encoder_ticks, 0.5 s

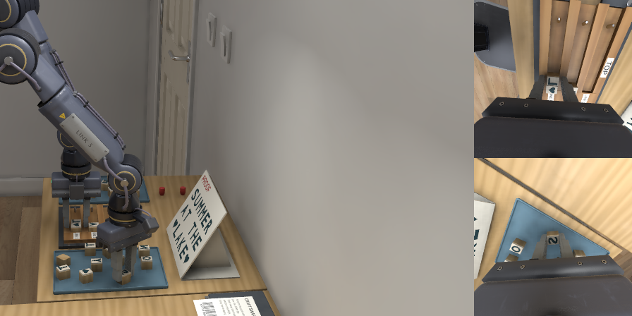R joints -23 57 -29 86 5 43 46, 536 -158 27, 0 0 -100, -70 -71 0, 23. L joints -42 51 -27 111 5 29 118, 404 65 31, 0 0 -100, 98 18 0, 33. Torso joints 498. Base. Camera 644 -1494 796, 8 93 -35, 100 -6 8
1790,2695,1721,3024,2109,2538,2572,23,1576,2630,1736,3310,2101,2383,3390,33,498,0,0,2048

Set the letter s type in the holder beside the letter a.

1745,2653,1704,3029,2107,2586,2614,0,1578,2556,1739,3328,2043,2428,3296,33,498,0,0,2048
